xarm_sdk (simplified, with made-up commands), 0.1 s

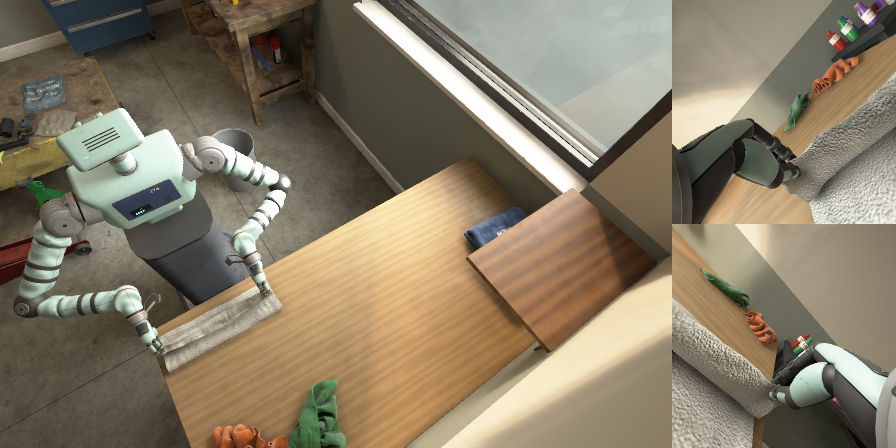R 485 -199 69, 47 -1 -88, 88 -2 47, 0, tips 14 32 105, 18 43 106, 4 40 105. L 493 187 70, 47 -1 -88, -88 2 -47, 0, tips 13 -30 105, 19 -43 106, 3 -41 105. Base. Camera 963 156 1342, -39 28 -88, 54 84 3
right.set_servo_cartesian([484.7, -199.3, 68.9, 152.0, -0.1, 88.7])
right.set_gripper_position(0)
right.move_thumb(13.7, 31.6, 104.7)
right.move_index(18.3, 42.6, 105.6)
right.move_middle(4.0, 40.3, 104.5)
left.set_servo_cartesian([493.5, 187.5, 69.8, -152.2, 0.2, -91.1])
left.set_gripper_position(2)
left.move_thumb(13.5, -29.6, 104.5)
left.move_index(18.5, -43.4, 105.9)
left.move_middle(3.2, -41.4, 105.3)
base.move(0.0, 0.0, 0.0)

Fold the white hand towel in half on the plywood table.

right.set_servo_cartesian([478.8, -199.4, 55.4, 151.3, -0.1, 88.7])
right.move_thumb(19.7, 73.5, 76.1)
right.move_index(14.5, 13.8, 87.2)
right.move_middle(4.3, 27.1, 96.2)
left.set_servo_cartesian([487.5, 187.4, 55.4, -151.5, 0.2, -91.1])
left.set_gripper_position(0)
left.move_thumb(19.6, -72.1, 76.7)
left.move_index(13.8, -12.0, 85.7)
left.move_middle(4.3, -26.0, 96.0)
base.move(0.0, -0.1, 0.0)
